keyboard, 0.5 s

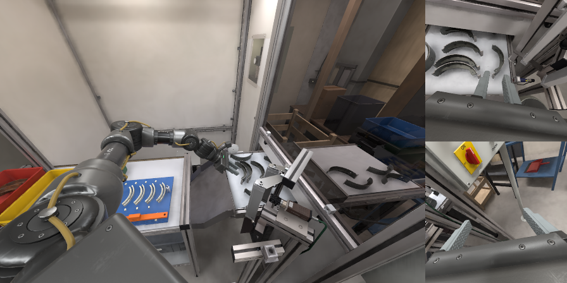R 461 624 -111, 48 50 72, 71 25 -65, 110. L 119 534 499, 76 65 -4, -6 1 -100, 28. Base. Head 34 36. Camera 694, 0 58 81, 100 0 0

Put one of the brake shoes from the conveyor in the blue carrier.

L> d36 f40 s13 e20 j1
